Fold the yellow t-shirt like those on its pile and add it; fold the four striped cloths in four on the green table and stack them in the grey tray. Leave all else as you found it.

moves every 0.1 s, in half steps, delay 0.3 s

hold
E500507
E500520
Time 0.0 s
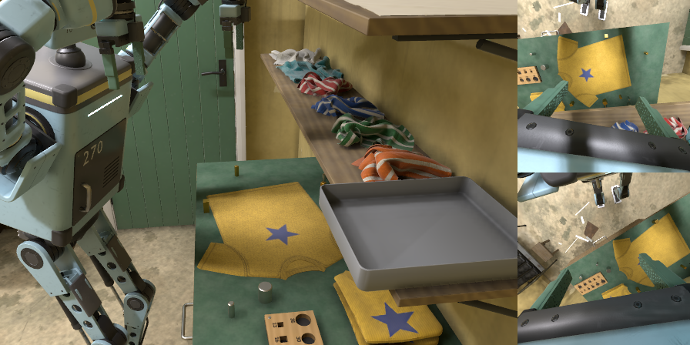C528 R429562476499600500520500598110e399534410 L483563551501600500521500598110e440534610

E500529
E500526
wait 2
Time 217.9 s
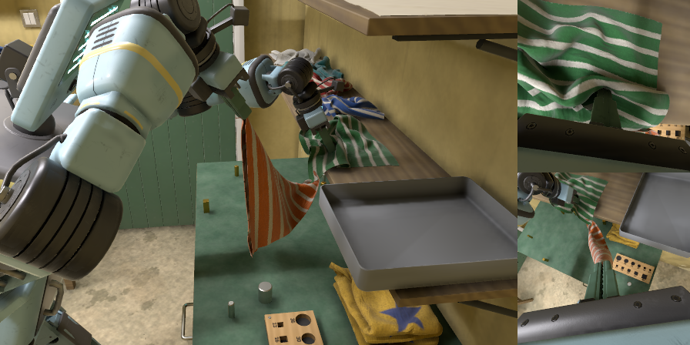C528 R495560421546580540565500424002e452557336 L549612495548588500502499400000e455587525

R519472542507500493500
R521470543505500494500
R521472545505500494500
R519474544505500493500
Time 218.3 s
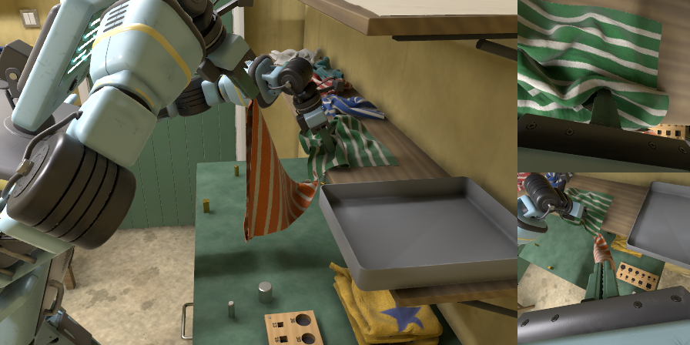C528 R499554430549576543565500424002e454554344 L549612495548588500502499400000e455587525

R519472542507500493500
R519472542507500495500
R518476538505500494500
R515480532503500494500
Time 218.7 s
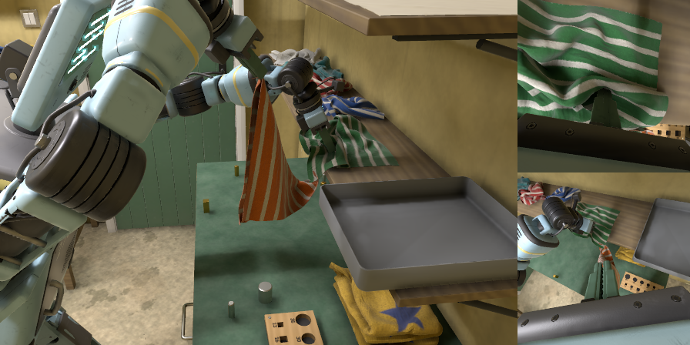C528 R503548439552572546565500424002e455551353 L549612495548588500502499400000e455587525

R511486523502500496500
R510490517502500498500
hold
R504500504
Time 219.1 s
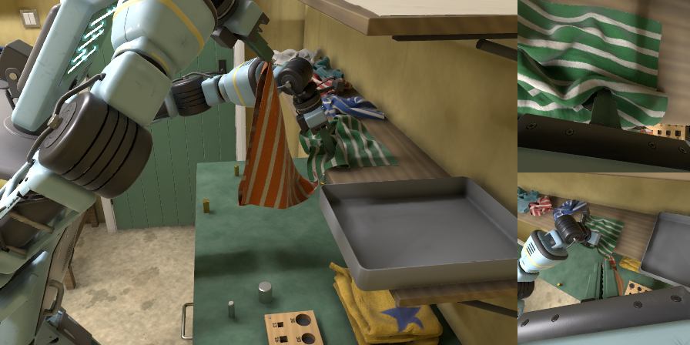C528 R506542447555568548566500424002e455549361 L549612495548588500502499400000e455587525

hold
hold
L502504504
L497502506504500504500
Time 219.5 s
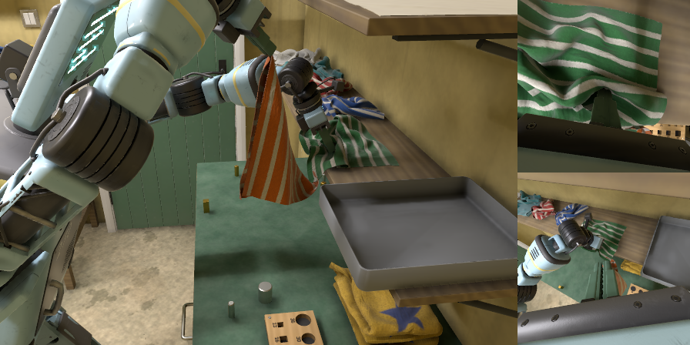C528 R507541449556567549566500424002e455548363 L549612495548588500502499400000e455587525

L494492503
L490476501502498502510
L485458504502498502507
L485452508500498500505
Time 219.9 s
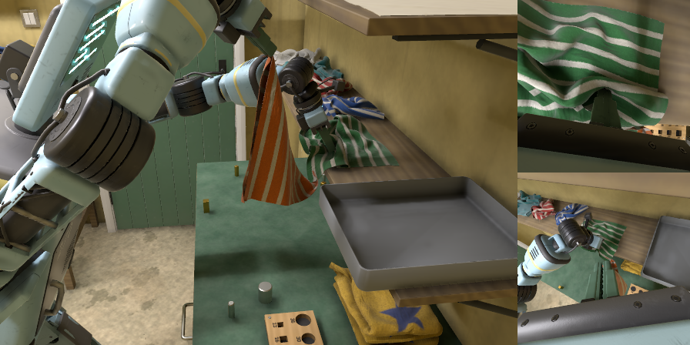C528 R507541449556567549566500424002e455548363 L549612496547588501502500400000e455586525

L486454517500496500497
L485460524500496500504
L484474536500494502500
L483488546500492504507
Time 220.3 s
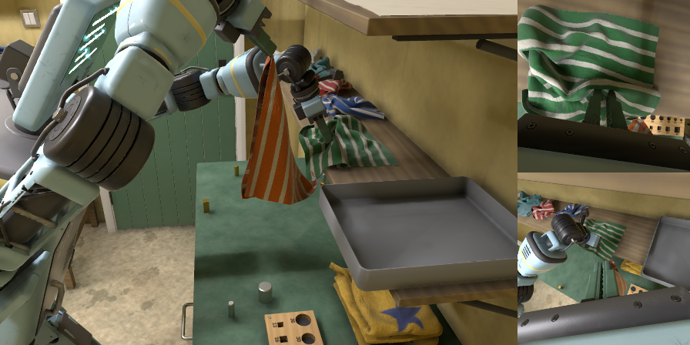C528 R507540449556567549566500425002e455548363 L546604497546589502503501400010e454582525

L484496551500490504500
L486500553500490504517
L486502553500492502500
L488502553500492502508
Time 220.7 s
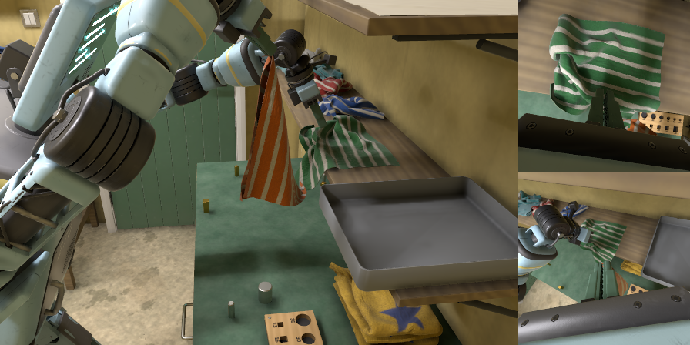C528 R507541449556567549566500424002e455548363 L542598504545589504508501400004e452579529

L490500553500492504500
L492500551500494504500
L493500545500496502500
L494500538500496500503
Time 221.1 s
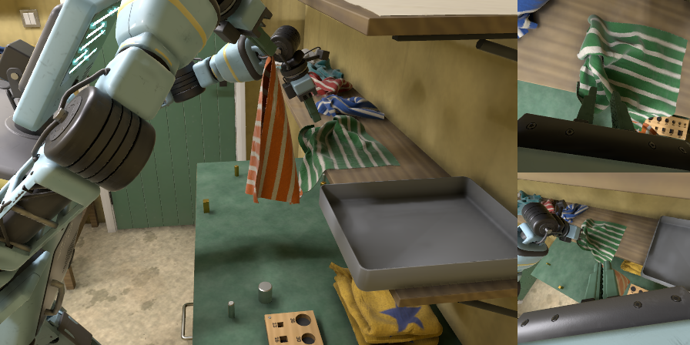C528 R507541449556567549566500424002e455548363 L539598516543590507515501401023e449579535

L497500528500496500500
L498502518
L499502510
hold
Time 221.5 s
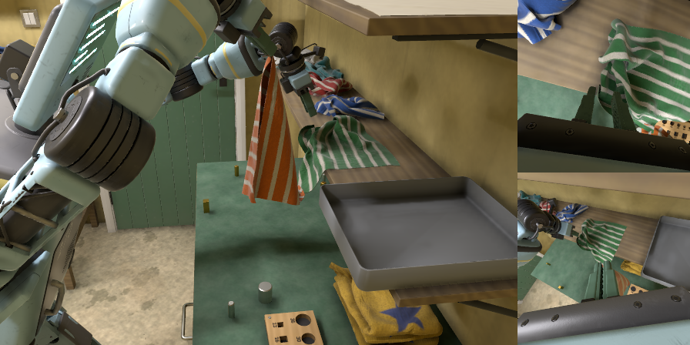C528 R507541449556567549566500424002e455548363 L537598526541591508519501402026e447579539

L500500500
hold
hold
hold
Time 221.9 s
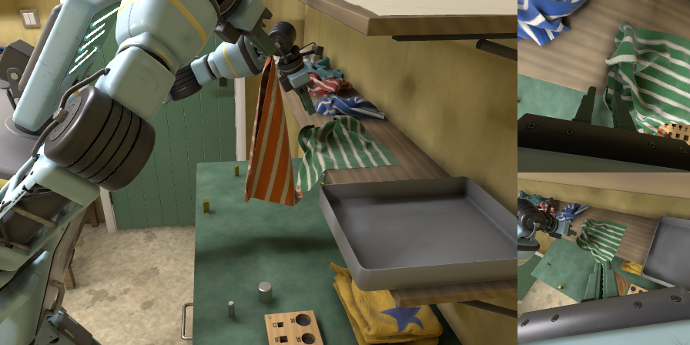C528 R507541449556567549566500424002e455548363 L537598529541591509519501402026e446579540

hold
hold
hold
hold
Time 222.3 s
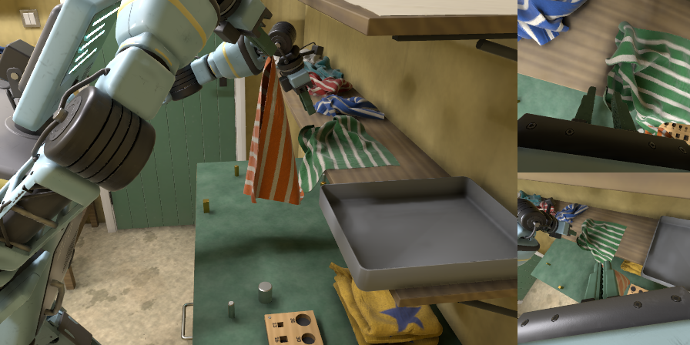C528 R507541449556567549566500424002e455548363 L537598529541591509519501402026e446579540

hold
hold
L502508500500502500497
L504514498500504500494
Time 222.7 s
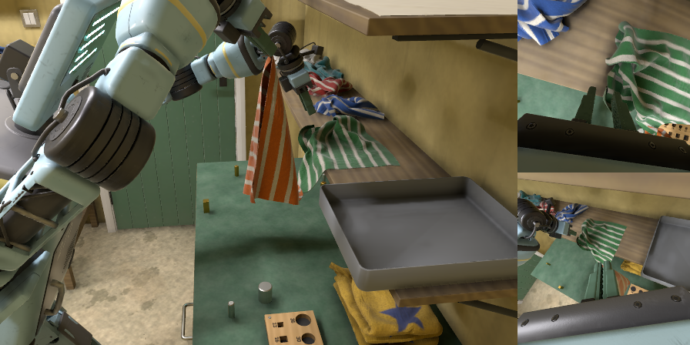C528 R507541449556567549566500424002e455548363 L537598529541591509519501402026e446579540

L504524496500508500500
L506530497500510500500
L506532499498508500500
L504532498498506500500
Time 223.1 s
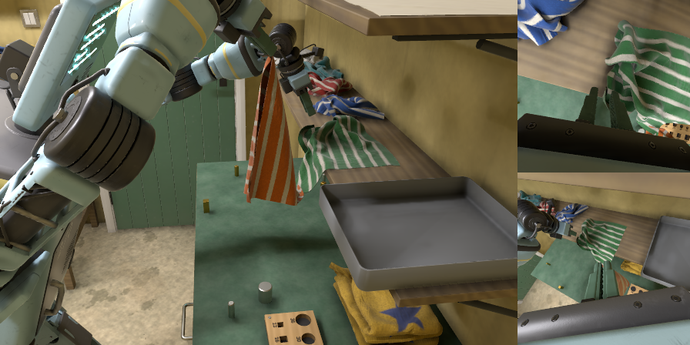C528 R507541449556567549566500424002e455548363 L538599528541591508518501402020e446580540

L502534500500504500500
L504530500500502500497
L502524500500500500500
L502518500
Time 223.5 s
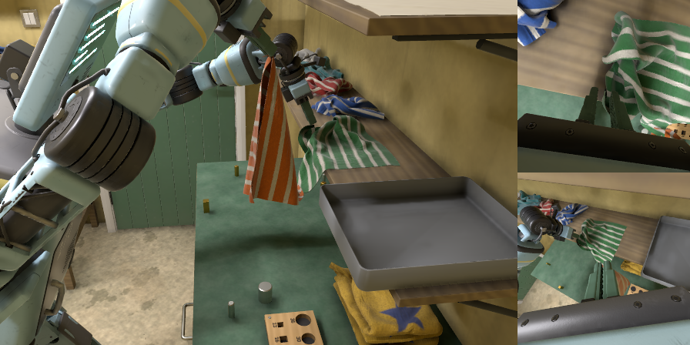C528 R507541449556567549566500424002e455548363 L539606528541591505512500401020e446584542

L500510500
hold
hold
hold
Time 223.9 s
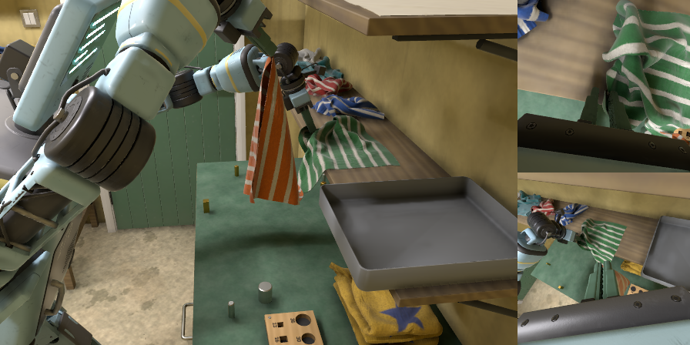C528 R507541449556567549566500424002e455548363 L539611528542591505511500401017e446587544

hold
hold
L500500500500500500483
hold
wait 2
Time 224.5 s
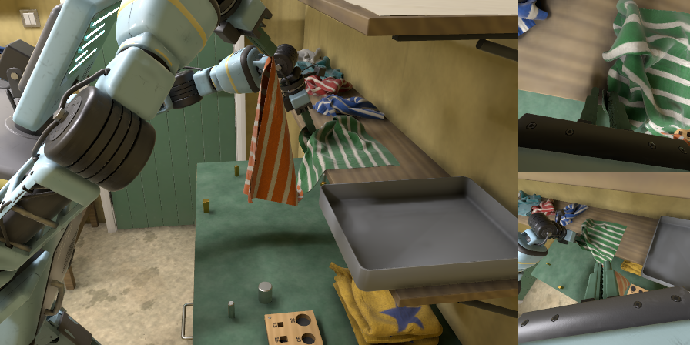C528 R507541449556567549566500424002e455548363 L539612528542591505511500401017e446587544

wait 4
R501502494 L498494500
R500502486 L496488502
R499504478 L494480503
R497506472 L490474503
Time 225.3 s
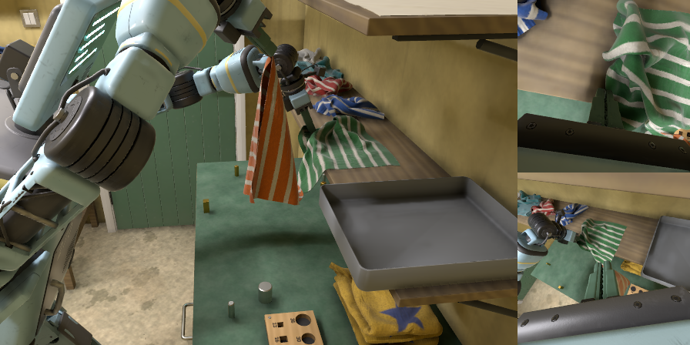C528 R507541449556567549566500424002e455548363 L539612528542591505511500401002e446587544

R496510465500498500500 L485466504
R497512459 L481462506500502498500
R497514457 L481462508500504498500
R497516457498498502500 L479464510498506498500
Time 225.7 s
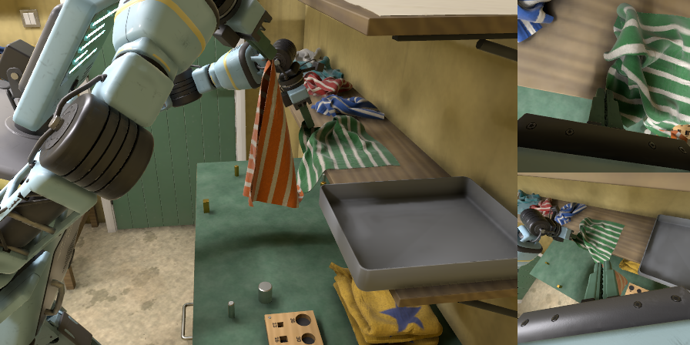C528 R507542445556567549565500424002e455549359 L538608528542591505511500401002e445585544

R497518459496496504500 L479466508498506498500
R497518459496496504500 L477466509500508498500
R497518459498496504500 L475466509500508500500
R497520459498496504500 L475468509500506500500
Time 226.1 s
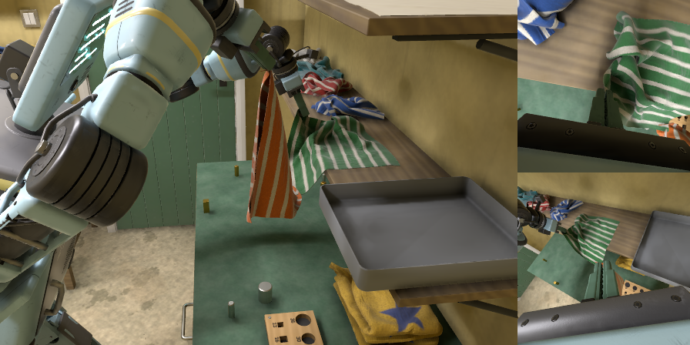C528 R506545436555567549567500425002e455553349 L534600530543590503508500400002e442582547

R497520459498496504500 L475468507500506498500
R497520459496498504500 L475468509500508498500
R497520459496498504500 L471470509500508498500
R494522461498496504500 L469470509500508498500
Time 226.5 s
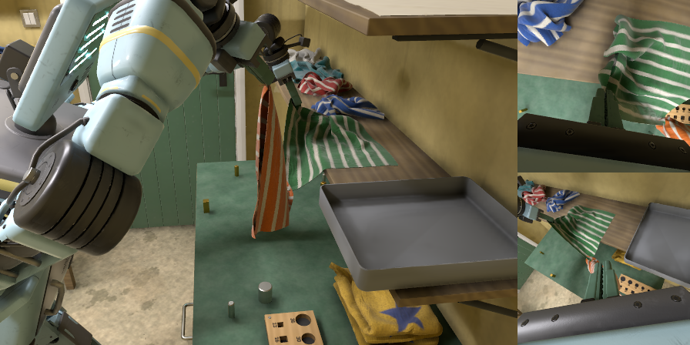C528 R505549427552570549569500428002e455557342 L528592532544590501503500400002e439580550

R495522459498496504500 L469472509500508498500
R495520459496496504500 L469474507498508498500
R494520461496496504500 L465474506498508500500
R494520463498496504500 L463476506500508500500
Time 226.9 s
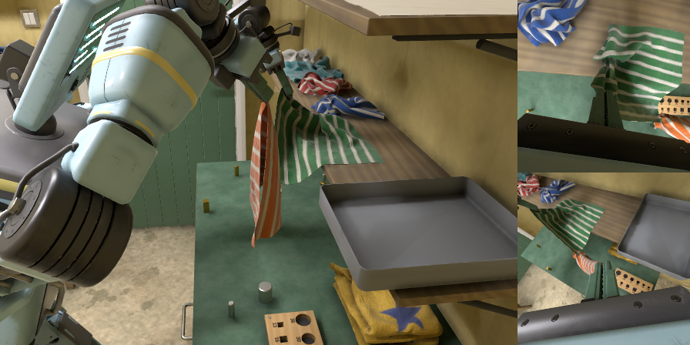C528 R504554418549572549571500429002e454561334 L522585534546589499498500400002e435578554

R494518463498496502500e485514468 L461478506500508498500
R494518463498496502500 L461480504500508498500
R492516465498496502500 L459480503500506500500
R494518467498496502500 L459482503500506500500
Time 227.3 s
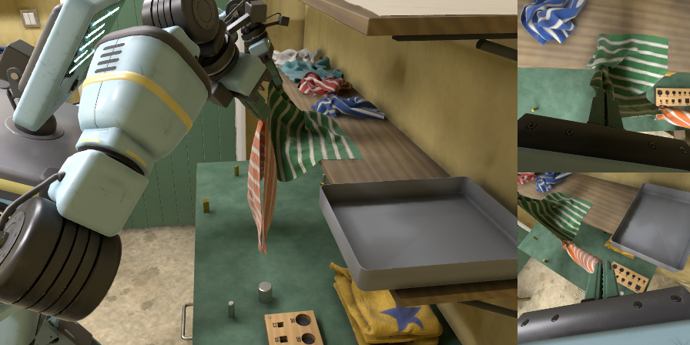C528 R503558409546575549573500431002e452565328 L514580536547588496492500400002e430577558

R494516467498498502500 L459480503498508498500
R493516469498496504500 L460482501498508500500
R493514471498496504500 L458486501500508500500
R493514471498498502500 L458486501500508498500
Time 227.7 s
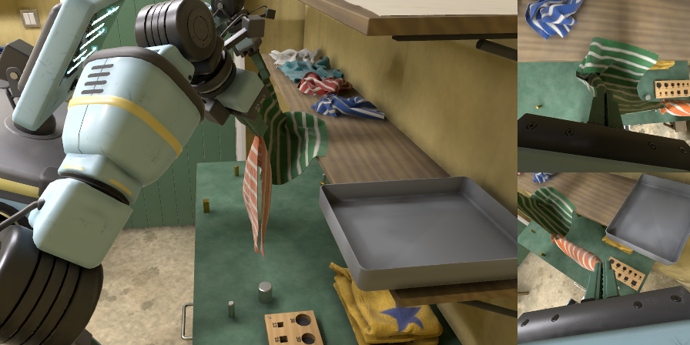C528 R501562401544576549575500434002e449568321 L505575536548588494487500401002e425577562

R493514475498498502500 L458488499500506500500
R493514475498496502500 L458488499500506500500e470496515
R494512479498496502500 L464490500498506500500e474498513
R494510481 L470494501498506500500
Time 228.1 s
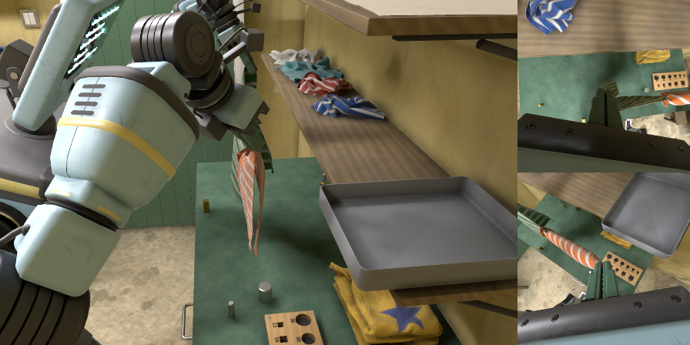C528 R500565395541577549576500435002e447572317 L496572537549587491481500402002e419578566

R495506487498498500500 L478496500500504500500
R499504492 L484498498
R498502496 L490498499
hold
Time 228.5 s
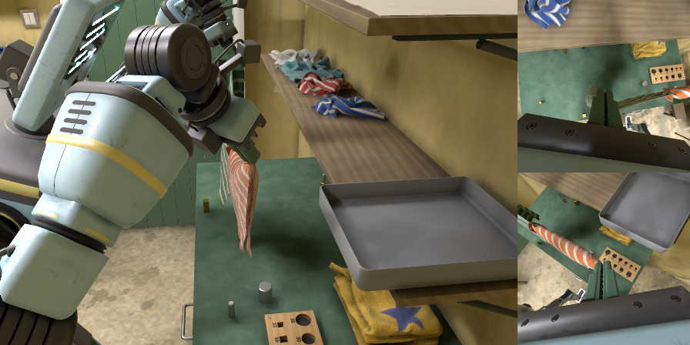C528 R498568390539578548578500437002e445574314 L488570537549587488477500403002e414578568

hold
hold
hold
hold
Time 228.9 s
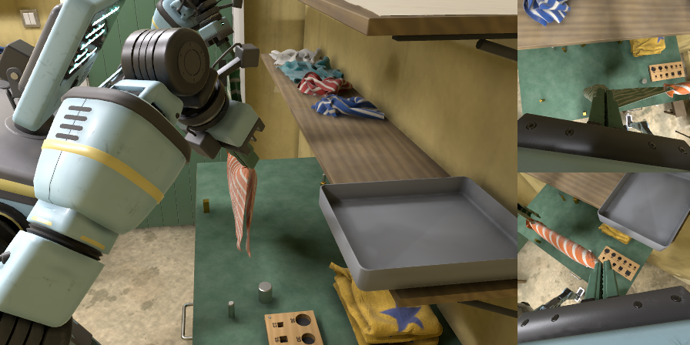C528 R498568389539579548578500437002e444575313 L486570536548587488476500403002e413578569

R498498500
hold
hold
hold
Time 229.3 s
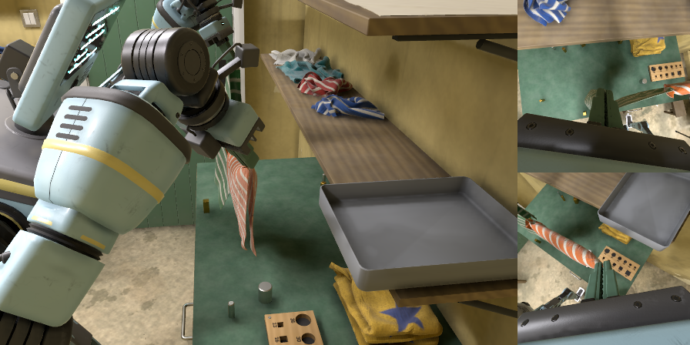C528 R498568389539579548578500437002e444575313 L486570536548587488476500403002e413578569

hold
hold
hold
hold
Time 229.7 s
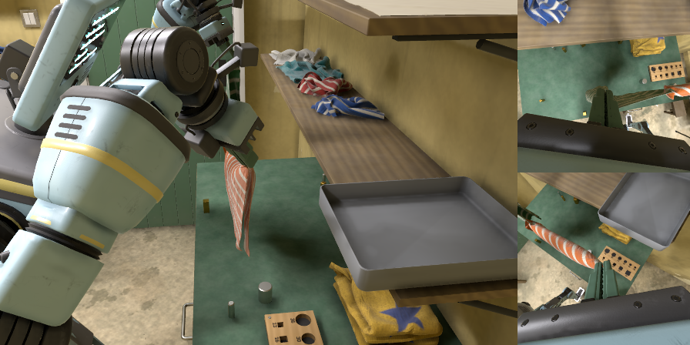C528 R498568389539579548578500437002e444575313 L486570536548587488476500403002e413578569

hold
B500503500
B500508500
R500500502 B500512500
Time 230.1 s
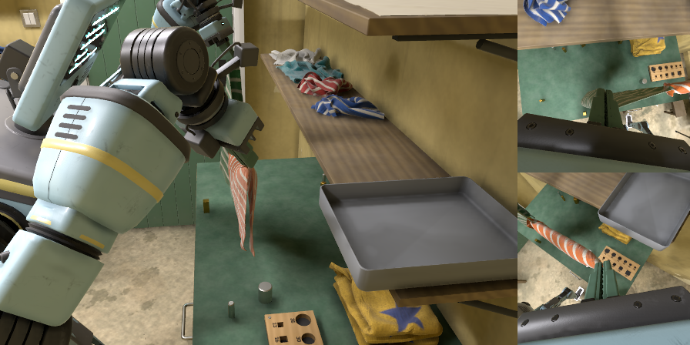C528 R498568389539579548578500437002e444575313 L486570536548587488476500403002e413578569

B500516500
B500521500
L500500502 B500524499
B500527499
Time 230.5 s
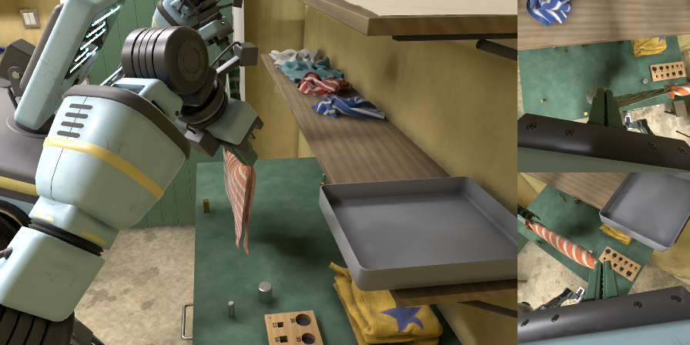C528 R498568391539578548578500437002e444575316 L485569539548587488476500403002e413578572

B500530499
B500533500
B500534500
B500536499
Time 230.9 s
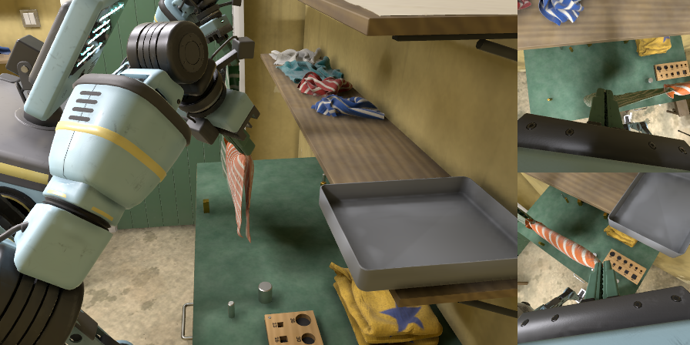C528 R496568401539578548578500437002e443575326 L484569549548587488476500403002e412578582

B500537499
B500537499
B500537500
B500537500
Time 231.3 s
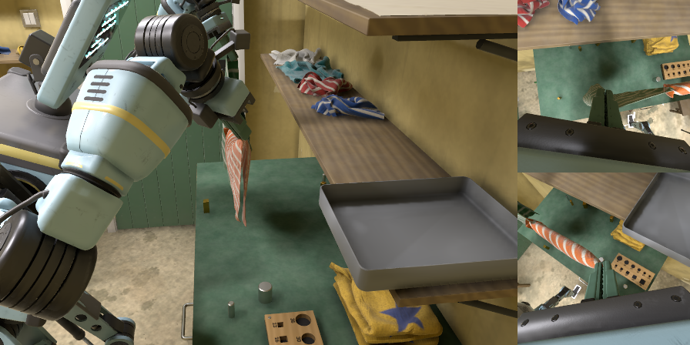C528 R495568416539578548578500437002e441575340 L483570564548587488476500403002e410578597

B500535499
B500534499
B500532500
B500529500
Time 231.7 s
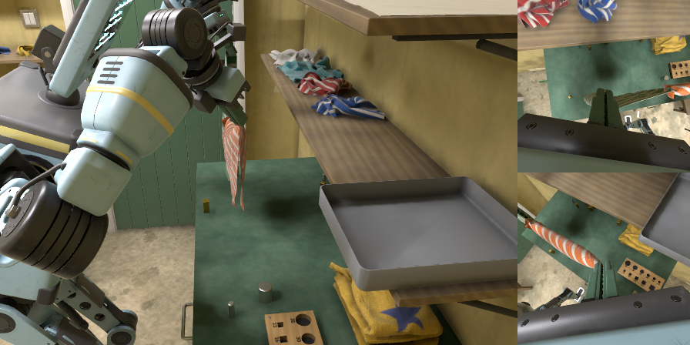C528 R493568432539579548578500437002e439575357 L481570580548587488476500403002e409578613

B500526499
B500523499
B500519500
B500515500
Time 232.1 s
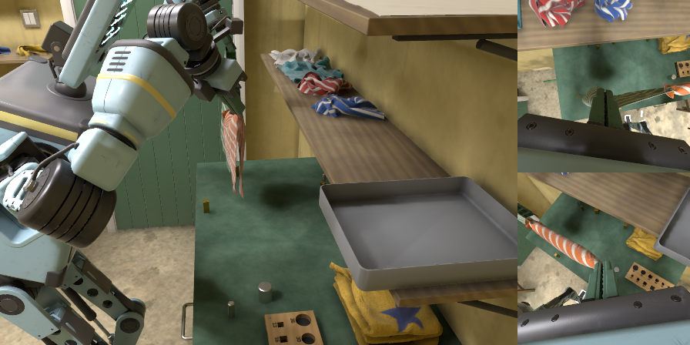C528 R491568447539579548578500437002e437575371 L480570595548587488476500403002e407578627

B500511500
B500506500
hold
hold
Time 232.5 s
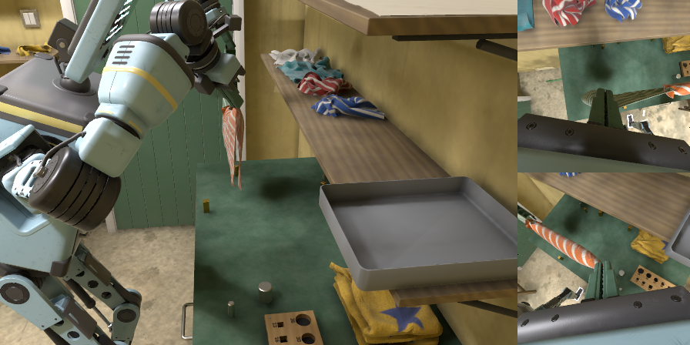C528 R490568455539579548578500437002e436575379 L479570603548587488476500403002e407578636

hold
hold
hold
hold
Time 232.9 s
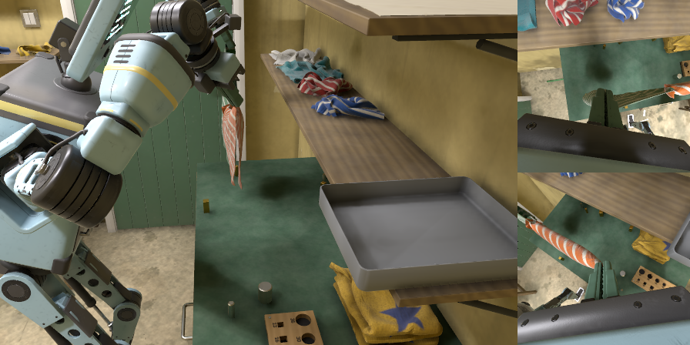C528 R490568456539579548578500437002e436575381 L479570604548587488476500403002e406578637

R506500499 L504504500
R510502497 L510510499
R518504500 L516516502
R524504499 L522520502
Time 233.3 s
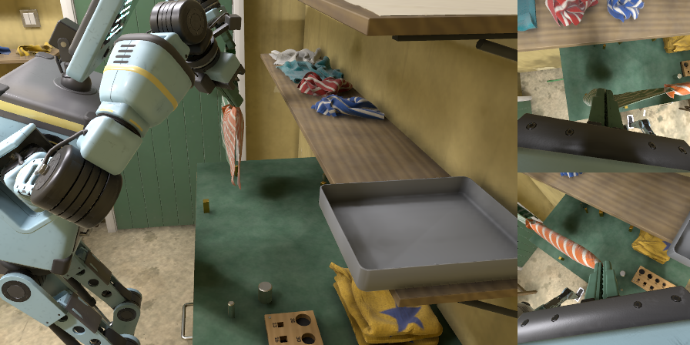C528 R490568456539579548578500437002e436575381 L479570604548587488476500403002e406578637

R528504497 L528526503
R532506497 L530532501
R534506498 L532532501
R534506498 L532534501
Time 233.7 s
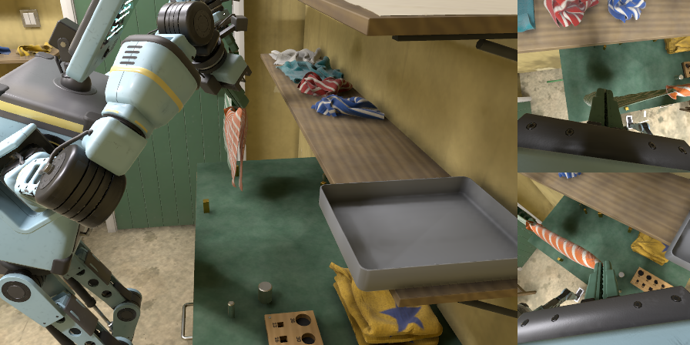C528 R494569456539579548578500437002e437575382 L482573605548587488476500403002e407579637

R534506498 L530534501
R532508497 L530534503
R532508497 L530532503
R532508497 L530534501
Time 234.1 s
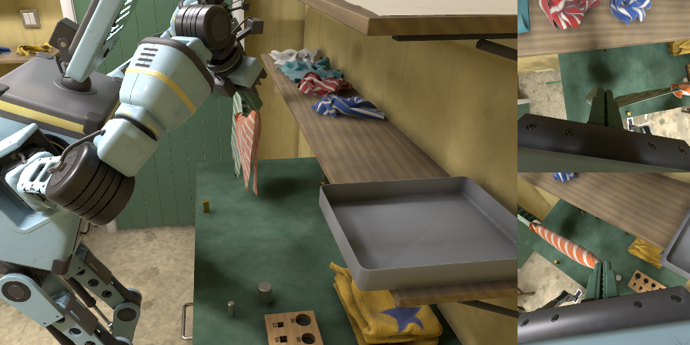C528 R501570455539579548578500437002e440576384 L489580605548587488476500403002e410582637

R530508497 L530534503
R530508497 L530536503
R530508497 L528536503
R530510497 L528536503500500498500
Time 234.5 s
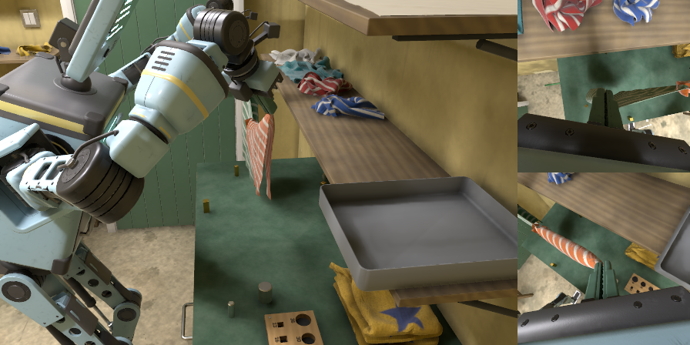C528 R508572455539579548578500437002e443576387 L496587605548587488476500403002e412585636

R530510497 L528534503
R528510497 L528536503
R528512497 L528536503
R528512499 L528538503
